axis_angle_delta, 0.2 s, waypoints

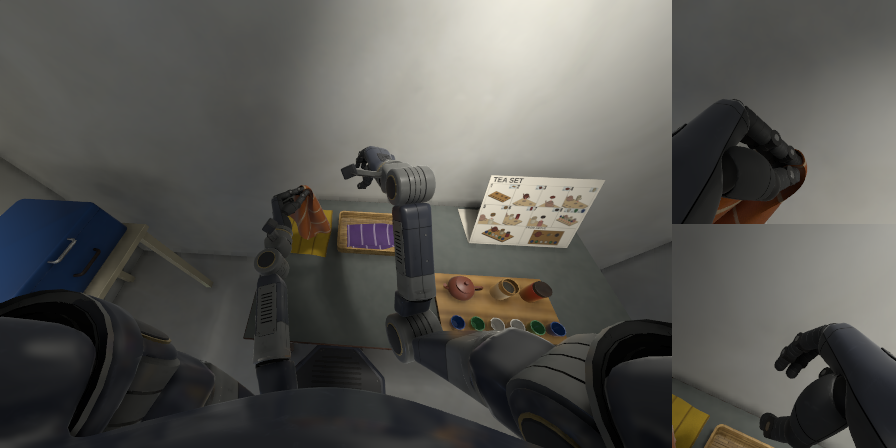R 561 -42 435, 33 27 -90, 94 0 35, 45, tips 15 17 124, 24 77 125, 7 77 125, -10 40 66, -22 40 59. L 544 123 375, 77 -64 -5, -64 -77 -3, 0, tips 15 -40 125, 23 -50 125, 6 -49 126, -10 -43 56, -22 -42 51. Base. Head 3 56. Camera 102 4 870, 56 3 -83, 5 -100 0

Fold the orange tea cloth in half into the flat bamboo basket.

right position: -0.9 -0.4 -2.8; rotation: 0.99 0.12 -0.12 8.1; gripper: 4.5; thumb: 0.0 0.0 0.0; index: 0.0 0.0 0.0; middle: 0.0 0.0 0.0; ring: 0.0 0.0 -0.1; little: 0.0 0.0 -0.1
left position: 0.3 0.7 -0.1; rotation: 0.17 0.20 -0.97 8.3; gripper: 0.0; thumb: 0.2 -2.4 -1.0; index: -0.3 1.2 -0.5; middle: -0.1 1.2 -0.7; ring: 0.0 0.0 0.0; little: 0.1 0.1 0.0
base: 0.0 0.0 0.0
